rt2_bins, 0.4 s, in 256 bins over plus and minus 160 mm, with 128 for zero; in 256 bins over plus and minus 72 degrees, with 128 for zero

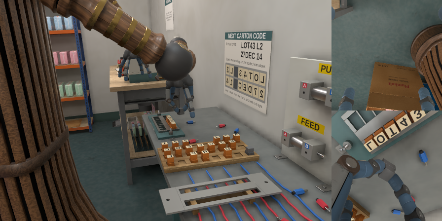R 474 266 929, 0 -1 -100, 92 38 0, 15, tips 0 -18 178, 115 0 177, -1 17 178, -116 0 177. L 211 744 1022, 0 0 -100, 93 -38 0, 195, tips 0 110 179, 110 0 179, 0 -110 179, -110 0 179. Base. Camera 413 -862 1271, -1 96 -30, 100 -1 -5

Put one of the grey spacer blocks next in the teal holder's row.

0 86 199 122 128 128 97 254 128 128 128 128 128 128 128 128 128 128 128 128 128 128 128 128 128 128 0 128 128 128 128 128 128 128 128 128 128 128 128 128 128 128
